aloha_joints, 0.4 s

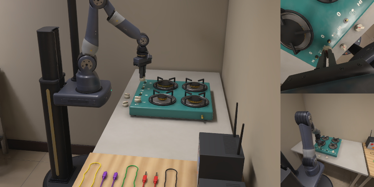R joints -14 18 111 0 52 50, 377 78 977, -1 0 -100, -59 -81 1, 10. Torso joints 522. Base. Camera 634 -1807 1650, -13 91 -38, 99 14 0
[-0.241, 0.312, 1.930, -0.002, 0.906, 0.872, 0.09, 0.522, 0.000, 0.000, 0.000]

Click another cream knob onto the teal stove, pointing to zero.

[-0.341, 0.359, 1.870, 0.002, 0.915, 0.667, 0.00, 0.522, 0.000, 0.000, 0.000]
